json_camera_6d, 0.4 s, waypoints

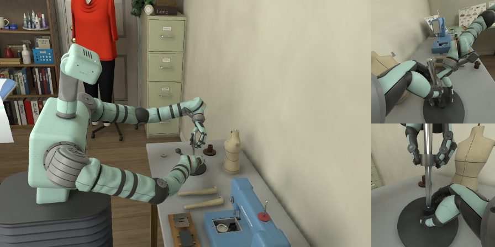R 37 196 1524, -30 33 90, 89 -25 39, 48, tips 14 9 105, 18 69 105, 4 69 105. L 42 100 1482, -43 90 1, -69 -34 64, 20, tips 14 -22 104, 18 -54 105, 3 -55 105. Base. Camera 860, 6 -90 -43
{"right": {"position": [0.037, 0.196, 1.524], "rotation": [-0.355, -0.910, 0.216, 0.886, -0.253, 0.389], "gripper": 0.048, "thumb": [0.014, 0.009, 0.105], "index": [0.018, 0.069, 0.105], "middle": [0.004, 0.069, 0.105]}, "left": {"position": [0.042, 0.100, 1.482], "rotation": [-0.585, -0.266, -0.766, -0.689, -0.336, 0.643], "gripper": 0.020, "thumb": [0.014, -0.022, 0.104], "index": [0.018, -0.054, 0.105], "middle": [0.003, -0.055, 0.105]}, "base": [0.000, 0.000, 0.000]}

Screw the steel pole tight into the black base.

{"right": {"position": [0.036, 0.201, 1.527], "rotation": [-0.357, -0.908, 0.217, 0.885, -0.255, 0.389], "gripper": 0.046, "thumb": [0.006, 0.007, 0.104], "index": [0.018, 0.069, 0.105], "middle": [0.003, 0.064, 0.105]}, "left": {"position": [0.043, 0.100, 1.483], "rotation": [-0.584, -0.265, -0.767, -0.689, -0.339, 0.641], "gripper": 0.027, "thumb": [0.014, -0.018, 0.105], "index": [0.018, -0.057, 0.106], "middle": [0.003, -0.059, 0.105]}, "base": [0.000, 0.000, 0.000]}
